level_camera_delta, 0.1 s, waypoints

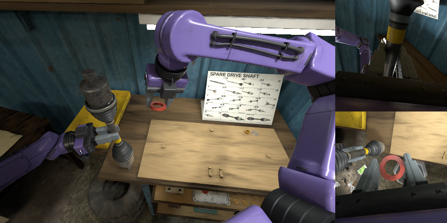R -28 290 332, -25 94 24, 95 20 22, 48. L -183 424 320, 97 -1 25, -25 0 97, 25. Base. Head -23 45. Camera 714, 0 71 71, 100 0 0

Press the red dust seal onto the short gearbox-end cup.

R440417468519480496492 L500499499500501500490 B500500500 E505500
